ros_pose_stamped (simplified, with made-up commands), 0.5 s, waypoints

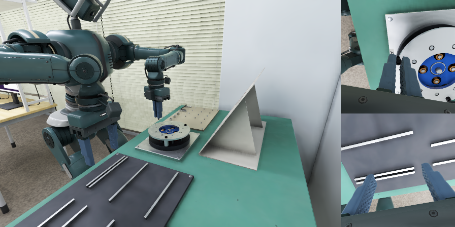R 432 -302 114, -1 1 -100, 1 -100 -1, 71. L 388 40 87, 0 0 -100, 95 -30 0, 8. Base. Camera 780 -574 363, -44 82 -35, 89 46 -3
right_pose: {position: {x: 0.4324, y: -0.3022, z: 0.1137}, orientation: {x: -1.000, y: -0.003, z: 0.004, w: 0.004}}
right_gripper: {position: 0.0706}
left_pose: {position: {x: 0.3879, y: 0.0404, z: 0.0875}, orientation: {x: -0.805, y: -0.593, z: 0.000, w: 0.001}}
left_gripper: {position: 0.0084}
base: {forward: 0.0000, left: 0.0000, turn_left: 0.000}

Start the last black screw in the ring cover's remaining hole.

right_pose: {position: {x: 0.4325, y: -0.3024, z: 0.1136}, orientation: {x: -1.000, y: -0.003, z: 0.004, w: 0.005}}
left_pose: {position: {x: 0.3902, y: 0.0096, z: 0.0806}, orientation: {x: -0.761, y: -0.649, z: 0.000, w: 0.002}}
left_gripper: {position: 0.0002}
base: {forward: 0.0000, left: -0.0001, turn_left: 0.000}
